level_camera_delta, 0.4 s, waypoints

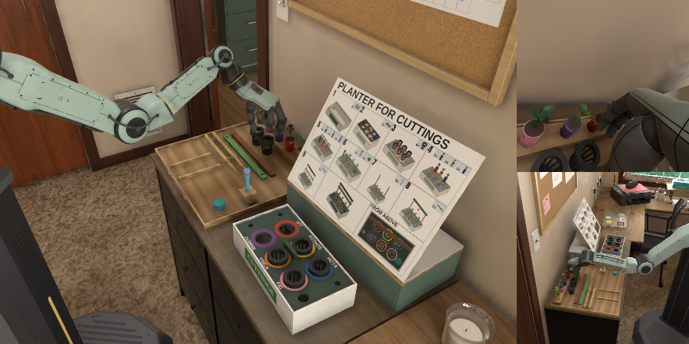R 7 739 1222, 4 100 -1, 95 -4 -30, 57, tips 19 18 149, 31 94 150, 8 94 149, -14 48 79. Base. Camera 1604, -1 60 80, 100 2 0

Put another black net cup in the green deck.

R503530502500500500501t500500500i500500500r500501500
